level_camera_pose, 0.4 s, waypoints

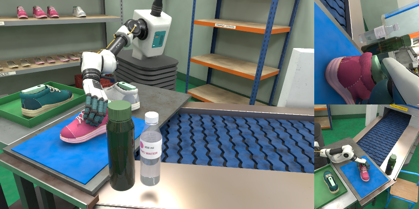R -210 385 685, -28 85 -44, 68 -15 -72, 48, tips 15 13 124, 21 75 125, 4 75 125, -12 73 122, -27 75 109. Camera 442, 1 42 91, 100 -3 0
R448596421472585456568485428048t500500500i500500500m500500500r500500500l500500500

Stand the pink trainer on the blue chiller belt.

R448592421472585456568485428025t503537491i500476495m500487497r500493499l500494500
